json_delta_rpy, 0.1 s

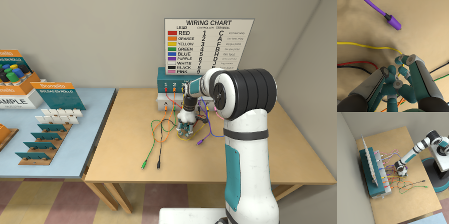R 558 95 869, -21 6 -98, -3 100 7, 23, tips 0 24 107, 21 -7 147, 13 18 146, 5 -11 125, 24 9 78. Base. Head 0 45. Camera 24 187 1557, 71 0 -71, 0 -100 0

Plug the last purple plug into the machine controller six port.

{"arm": {"position": {"x": 0.0, "y": 0.0, "z": 5.0}, "grip": 0.20}}
